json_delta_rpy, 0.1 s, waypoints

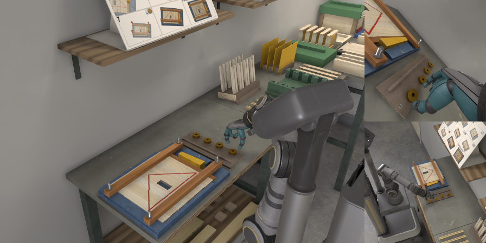R 331 -241 53, 0 0 -100, 100 2 0, 24, tips 13 14 105, 13 65 105, 5 37 63. Base. Camera -221 674 807, 56 -64 -53, -75 -66 -1

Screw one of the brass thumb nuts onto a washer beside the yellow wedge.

{"arm": {"position": {"x": -0.3, "y": 4.7, "z": -12.6}, "rotation": {"roll": -0.1, "pitch": 0.2, "yaw": 8.3}, "grip": 0.29, "thumb": {"thumb_x": 0.1, "thumb_y": -0.2, "thumb_z": 0.0}, "index": {"index_x": 0.0, "index_y": -0.5, "index_z": 0.1}, "middle": {"middle_x": 0.2, "middle_y": 0.1, "middle_z": -0.9}}, "base": {"forward": -0.1, "left": 0.6, "turn_left": 0.0}}
